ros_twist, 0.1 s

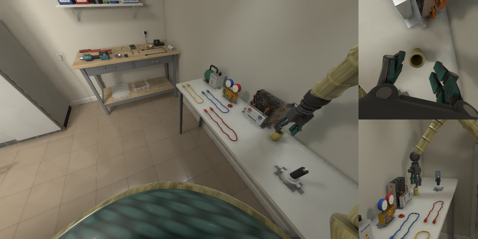R 714 -471 957, 1 0 -100, 0 -100 0, 70. Camera 127 19 1506, 67 17 -72, 25 -97 0

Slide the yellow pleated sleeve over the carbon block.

twist: {linear: {x: 0.010, y: 0.003, z: -0.108}, angular: {x: 0.00, y: 0.00, z: 0.00}}
gripper: {position: 0.070}
